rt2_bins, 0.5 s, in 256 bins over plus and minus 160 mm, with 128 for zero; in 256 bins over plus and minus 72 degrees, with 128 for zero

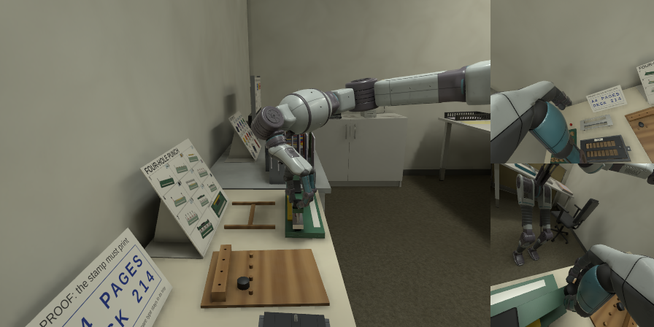R 654 -319 122, 1 0 -100, -49 87 0, 25, tips 21 35 153, 34 81 155, 9 81 154. L 725 149 589, 0 0 -100, -99 -12 0, 119, tips 22 14 152, 30 -130 154, 6 -130 154. Camera 868 541 479, -7 -96 -26, -100 8 -4

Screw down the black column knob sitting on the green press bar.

0 128 129 128 128 128 90 242 129 137 126 127 121 126 127 122 126 128 128 128 128 128 128 0 128 128 128 128 128 128 128 128 128
